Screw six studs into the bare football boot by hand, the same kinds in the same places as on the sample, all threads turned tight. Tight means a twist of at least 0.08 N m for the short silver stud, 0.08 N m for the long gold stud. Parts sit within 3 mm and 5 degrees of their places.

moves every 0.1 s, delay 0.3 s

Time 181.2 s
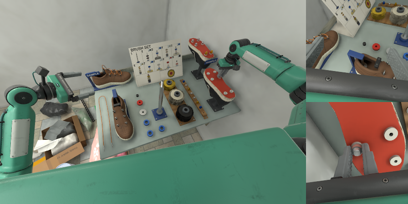C556 R612645399501600500401501515018e635577308 L421604346559545567561529426110e377633234

R499499498501562501500e498502502
R499499498501562501500
R499499498501562501500
R499499498501563501500
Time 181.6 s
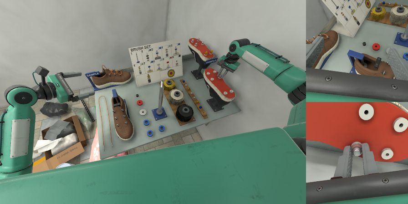C556 R612645399501600500450501587018e635578309 L421604346559545567561529426110e377633234

R499499498501562501500e498503502
R499499498501562501500
R499499498501562501500
R499499498500549501500
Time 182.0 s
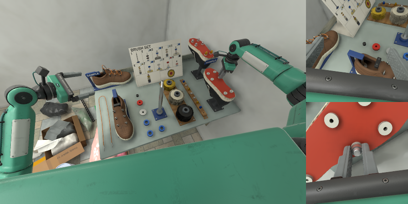C556 R612646399501600500536500593018e635580308 L421604346559545567561529426110e377633234

R499499498500526501500
hold
hold
hold
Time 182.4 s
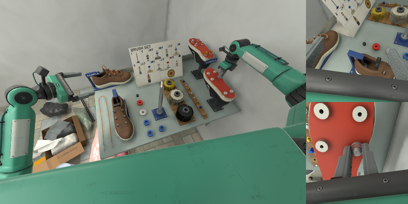C556 R612646399500600500586500551018e635581308 L421604346559545567561529426110e377633234

R499498499500499500510
R499498499500499500509
hold
R500499498500500500500
R500499499500488500500
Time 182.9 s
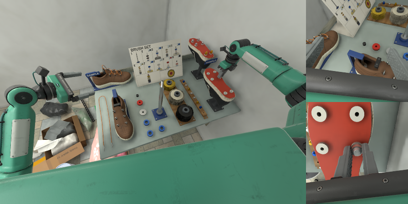C556 R612646399500600500587500550027e634581308 L421604346559545567561529426110e377633234

R500499499500468500500e499496503
R499498499500452499500
R499498499500446499500
R499498498500445499500
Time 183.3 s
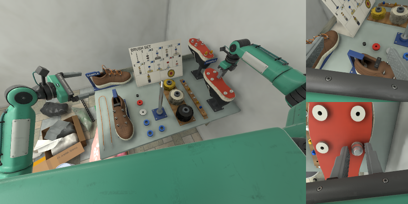C556 R612646399500600500580500560027e635581308 L421604346559545567561529426110e377633234

R500499498500445500500
R500499499500445500500e499496503
R499499499500446499500
R499498499500446499500
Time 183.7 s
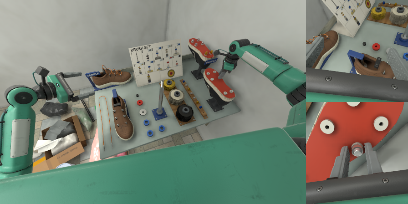C556 R612645399500600500516500599027e635580308 L421604346559545567561529426110e377633234

R499498499500445499500
R499498499500445500500
R500499499500445500500e499497503
R500499499500457499473
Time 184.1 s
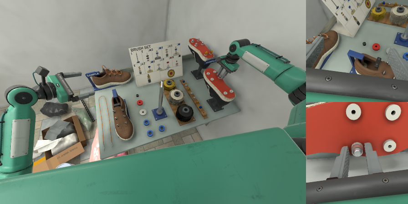C556 R612646399500600500441500581027e635578308 L421604346559545567561529426110e377633234

R500499499500478499500
R499498499
hold
R499498498500512500500
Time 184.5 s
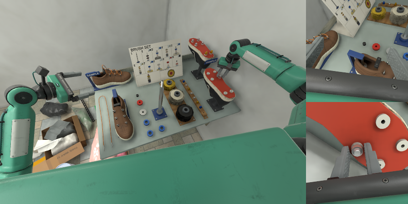C556 R612645399500600500404500526018e635577309 L421604346559545567561529426110e377633234

R499498498500533500500
R499498498500549501500
R499498498500554501500
R499498498500554501500e498501502
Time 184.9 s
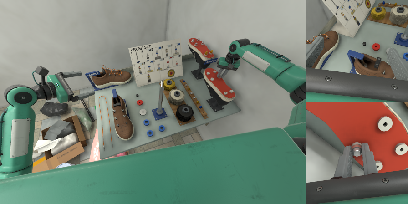C556 R612645399500600500407500536017e635577309 L421604346559545567561529426110e377633234

R499498498501555501500
R499498498501555501500
R499498498500555501500
R499498498500554501500
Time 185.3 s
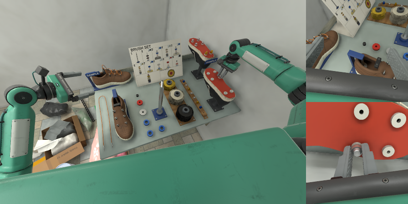C556 R612645399500600500458500591017e635578308 L421604346559545567561529426110e377633234

R499498498501555501500e498502503
R500498498501555500500
R500498498500555500500
R499498498500544500500
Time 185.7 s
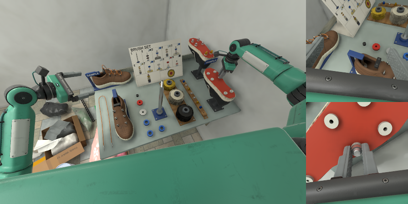C556 R612645399500600500534500594018e635580308 L421604346559545567561529426110e377633234

R499498498500523500500
hold
hold
R499499498500500500510
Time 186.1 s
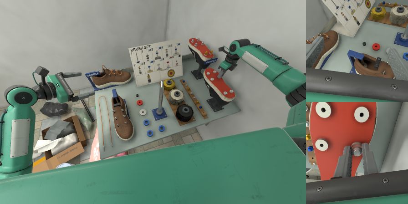C556 R612645399500600500586500552018e634581308 L421604346559545567561529426110e377633234

R499499498500500500509
hold
R500498499
R500496499
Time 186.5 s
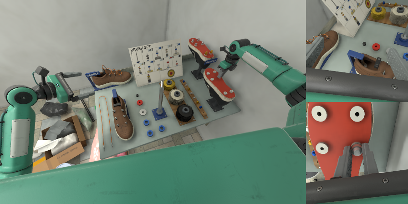C556 R612646399500600500586500550028e635581308 L421604346559545567561529426110e377633234

R499484499
R498473499500498500500
R492476496500487500500e502490502
R483488493500476500500
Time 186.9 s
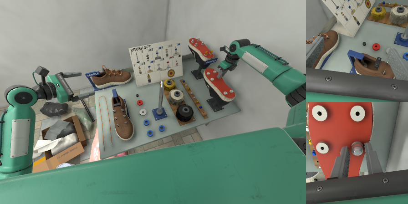C556 R612645399500600500586500550027e635580308 L421604346559545567561529426110e377633234

R470496488500469500500
R459498485500468500500
R454499483500468500500
R453499483500468500500
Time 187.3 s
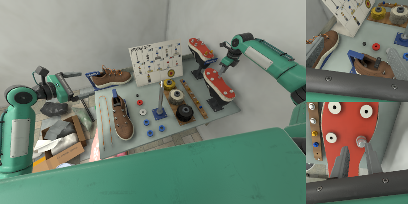C556 R608637398500600500573500569027e636578308 L421604346559545567561529426110e377633234

R453501482500468500500
R456504482500468500500e492504508
R466511484499468500500e493503507
R477518488500468500500
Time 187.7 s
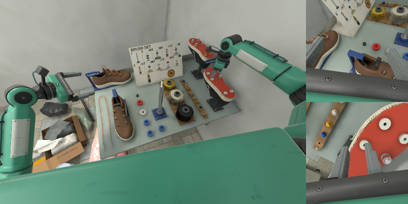C556 R589637391500600501533499594027e635579309 L421604346559545567561529426110e377633234

R489530492500469500500
R497542495500471500500
R502550496500481500500
R502552496
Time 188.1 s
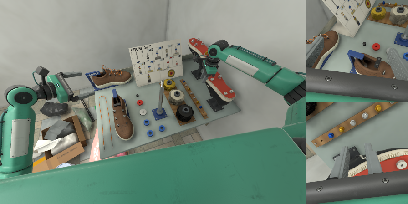C556 R576643385500600501487499599027e633582310 L421604346559545567561529426110e377633234

R502549495500499500500
R501543496e491515501
R501530497e493510502
R500519497
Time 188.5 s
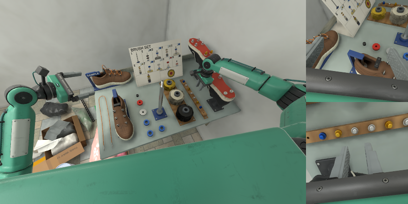C556 R576664384500600500466500594027e630589309 L421604346559545567561529426110e377633234

R500508498
R500502499
hold
hold
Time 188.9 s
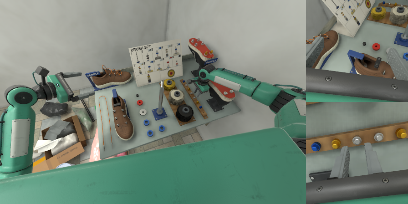C556 R577676382500600500466500594027e628593309 L421604346559545567561529426110e377633234

hold
hold
hold
R501499499
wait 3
R500509499
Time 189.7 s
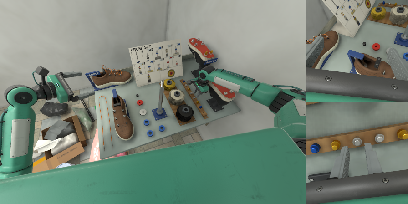C556 R577677383500600500466500594027e629593309 L421604346559545567561529426110e377633234

R501518499
R500520499
R500516499
R500511499
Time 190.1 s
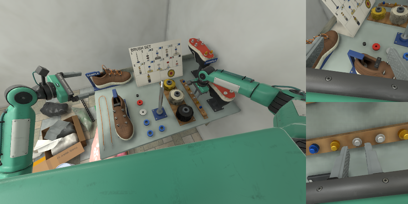C556 R577680383500600500466500594027e627594309 L421604346559545567561529426110e377633234

R500507499
hold
R500501499500500500473
hold
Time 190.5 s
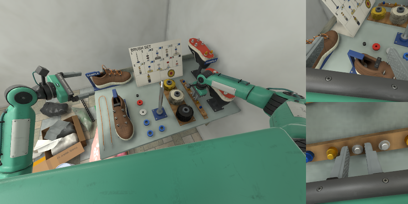C556 R577686383500600500466500594027e626597309 L421604346559545567561529426110e377633234

hold
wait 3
R500495499
R500488499
R500477499
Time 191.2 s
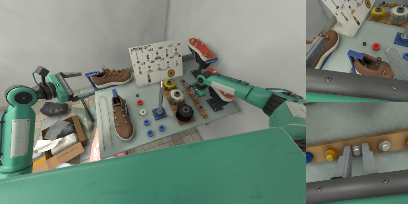C556 R577686383500600500466500594017e626597309 L421604346559545567561529426110e377633234

R499467499
R499458500e509482501
R499454500e509480502
R499452500
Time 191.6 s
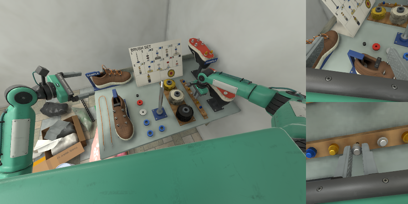C556 R577678383500600500466500594017e628594309 L421604346559545567561529426110e377633234

R499452501500496500500
R499451501500477500500
R499452501500456499500
R500456502500445499500
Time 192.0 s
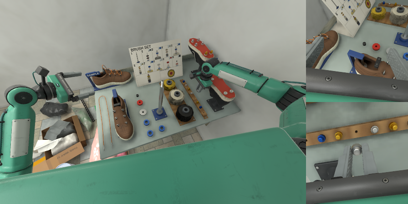C556 R577659383500600500464500593017e632586309 L421604346559545567561529426110e377633234

R501462503500442499500e502482505
R504471503500442499500e501484505
R508481504500442499500e501489503
R510491505499442499500e500494502
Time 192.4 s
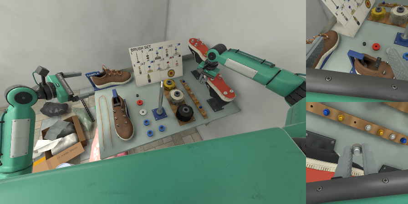C556 R577641385500600501412500547017e634578310 L421604346559545567561529426110e377633234

R511497506500442499500e499495503
R512499506500442499500
R512499506500442499500
R513499505500442499500
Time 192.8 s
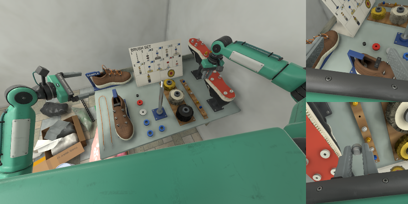C556 R581636387500600500406500466017e635574310 L421604346559545567561529426110e377633234

R513499505501442500500
R513499504501442500500
R513498504500442499500e501495500
R513498503500442499500e500494502
